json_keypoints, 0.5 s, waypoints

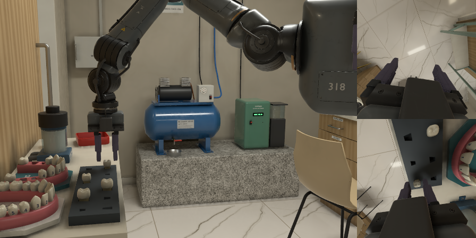R 185 -643 57, 0 0 -100, 57 -82 0, 34. L 321 12 320, 0 0 -100, 0 -100 0, 94. Base. Camera 1015 -56 333, -90 -40 -17, -41 91 0
{"right": {"points": [184.8, -642.8, 176.5, 169.2, -620.8, 56.6, 199.9, -664.7, 56.5]}, "left": {"points": [320.8, 12.2, 439.5, 320.8, -44.7, 319.5, 320.6, 69.3, 319.6]}, "base": [0.0, 0.0, 0.000]}

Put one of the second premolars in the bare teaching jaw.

{"right": {"points": [184.4, -643.4, 159.5, 168.8, -621.5, 39.5, 199.6, -665.5, 39.5]}, "left": {"points": [320.8, 12.2, 439.6, 320.8, -44.8, 319.5, 320.7, 69.2, 319.6]}, "base": [0.1, 0.0, 0.000]}
